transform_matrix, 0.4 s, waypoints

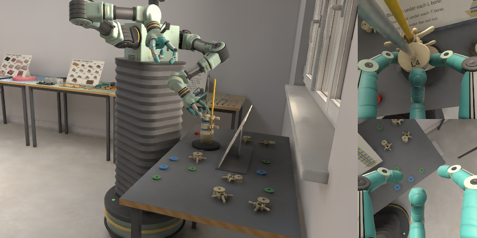R 526 -326 436, 58 -14 -80, -48 -85 -20, 50, tips 0 -34 139, 39 22 147, 18 -10 95. L 448 19 148, 59 33 -74, 66 -73 20, 38, tips 0 28 137, 26 -20 148, 18 11 95. Base. Camera 1461 -1083 523, -71 66 -25, 67 74 5
right matrix: 0.655 -0.484 0.581 0.526 -0.507 -0.851 -0.139 -0.326 0.561 -0.203 -0.802 0.436; gripper: 0.050; thumb: 0.000 -0.034 0.139; index: 0.039 0.022 0.147; middle: 0.018 -0.010 0.095
left matrix: 0.470 0.658 0.588 0.448 0.605 -0.725 0.328 0.019 0.643 0.202 -0.739 0.148; gripper: 0.038; thumb: 0.000 0.028 0.137; index: 0.026 -0.020 0.148; middle: 0.018 0.011 0.095
base: 0.000 0.000 0.000

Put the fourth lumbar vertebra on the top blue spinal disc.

right matrix: 0.658 -0.479 0.581 0.526 -0.500 -0.855 -0.140 -0.326 0.564 -0.199 -0.802 0.436; gripper: 0.051; thumb: 0.000 -0.033 0.139
left matrix: 0.470 0.659 0.587 0.448 0.610 -0.723 0.324 0.019 0.638 0.206 -0.742 0.140; gripper: 0.023; thumb: 0.000 0.022 0.135; index: 0.021 -0.012 0.146; middle: 0.018 0.011 0.096
base: 0.000 0.000 0.001
